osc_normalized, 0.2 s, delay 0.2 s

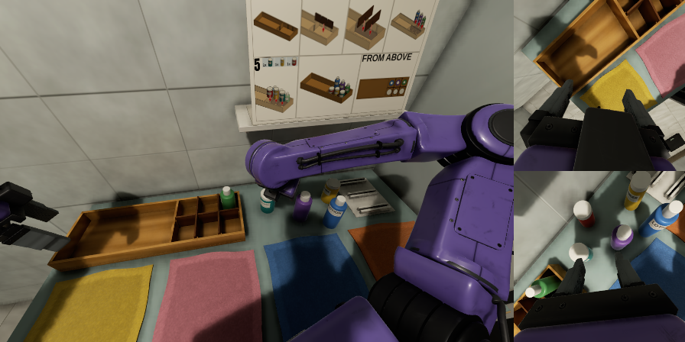R 409 -247 966, 30 -39 -87, -80 -59 -1, 55. L 491 275 1013, 11 -24 -97, -90 -43 0, 94. Base. Head -25 42. Camera 126 -35 1357, 67 -31 -67, -42 -91 0

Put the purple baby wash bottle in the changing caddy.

[-0.023, -0.163, -0.035, -0.003, -0.001, -0.140, -0.19, 0.000, 0.000, 0.000, 0.000, 0.000, 0.000, -1.00, 0.000, 0.000, 0.000, 0.000, 0.000]
